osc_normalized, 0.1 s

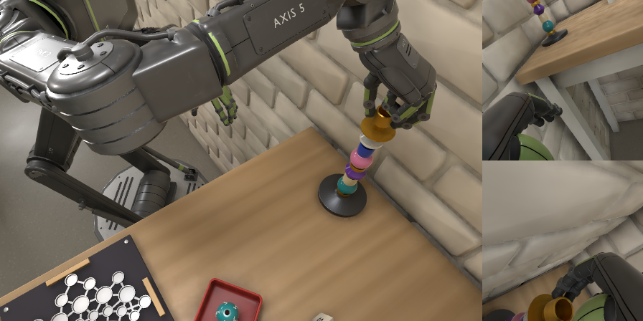R 620 -237 1166, 0 -1 -100, 95 -32 0, 24, tips 14 27 124, 24 65 125, 6 66 125, -10 41 58, -21 40 53. L 288 -6 862, 16 -28 -95, -87 41 -27, 96, tips 15 12 123, 21 -106 124, 4 -106 125, -13 -107 122, -28 -104 102. Base. Camera 435 -613 1553, -6 56 -83, 99 11 1

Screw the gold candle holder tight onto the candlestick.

[0.001, -0.003, -0.001, 0.000, 0.000, 0.000, 0.39, -0.003, -0.017, 0.000, 0.001, 0.012, 0.000, 0.000, 0.013, 0.000, 0.000, 0.000, 0.000, 0.000, 0.000, 0.000, 0.002, -0.002, -0.001, 0.000, 0.000, 0.000, -1.00, 0.000, 0.000, 0.000, 0.000, 0.000, 0.000, 0.000, 0.000, 0.000, 0.000, 0.000, 0.000, 0.000, 0.000, 0.000, 0.000, 0.000, 0.000]
